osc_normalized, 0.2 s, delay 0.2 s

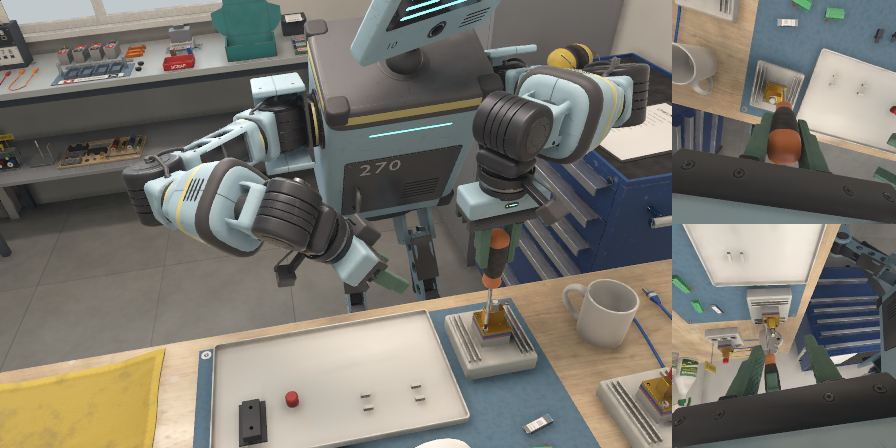R 516 -147 226, -16 64 -75, -97 -23 0, 50. L 533 7 236, 0 2 -100, 2 -100 -2, 29. Base. Camera 1041 -293 740, -78 11 -61, 20 98 -7

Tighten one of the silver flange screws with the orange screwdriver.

[0.000, 0.000, 0.000, 0.000, 0.000, 0.000, 0.10, 0.002, 0.001, 0.028, 0.005, -0.015, 0.370, 0.99, 0.000, 0.000, 0.000]
